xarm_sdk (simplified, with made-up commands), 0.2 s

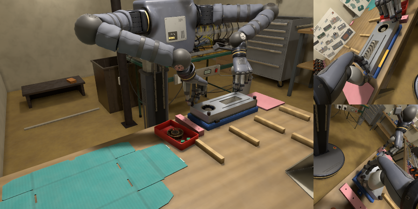R 408 -134 80, 0 0 -100, -31 95 0, 20, tips 15 29 124, 24 64 126, 7 65 126, -10 41 66, -22 39 60. L 414 123 78, 0 1 -100, -83 55 1, 20, tips 15 -29 125, 24 -64 126, 6 -64 125, -10 -40 66, -21 -39 59. Base. Camera 1061 -686 468, -78 46 -43, 53 85 -4
right.set_servo_cartesian([408.2, -133.8, 80.4, 179.8, -0.2, -161.6])
right.set_gripper_position(180)
right.move_thumb(15.4, 29.1, 124.3)
right.move_index(24.1, 64.5, 125.5)
right.move_middle(6.6, 64.5, 125.6)
right.move_ring(-9.6, 40.6, 65.6)
right.move_little(-21.6, 39.1, 59.7)
left.set_servo_cartesian([414.0, 123.0, 78.3, 179.6, 0.2, -123.4])
left.set_gripper_position(176)
left.move_thumb(15.1, -29.1, 124.7)
left.move_index(24.2, -64.1, 125.6)
left.move_middle(5.8, -64.0, 124.9)
left.move_ring(-9.8, -40.2, 65.8)
left.move_little(-21.1, -38.6, 59.2)
base.move(0.0, 0.0, 0.0)

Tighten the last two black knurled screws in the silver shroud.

right.set_servo_cartesian([408.3, -132.8, 80.3, 179.8, -0.2, -135.1])
right.set_gripper_position(185)
right.move_thumb(15.4, 28.7, 124.1)
right.move_middle(6.6, 64.6, 125.6)
right.move_ring(-9.6, 40.6, 65.7)
right.move_little(-21.4, 39.1, 59.8)
left.set_servo_cartesian([415.4, 122.9, 78.1, 180.0, 0.3, -96.9])
left.move_thumb(15.1, -29.3, 124.7)
left.move_index(24.1, -65.0, 125.6)
left.move_middle(5.8, -64.1, 124.9)
left.move_ring(-9.9, -40.2, 65.4)
left.move_little(-20.9, -38.6, 59.3)
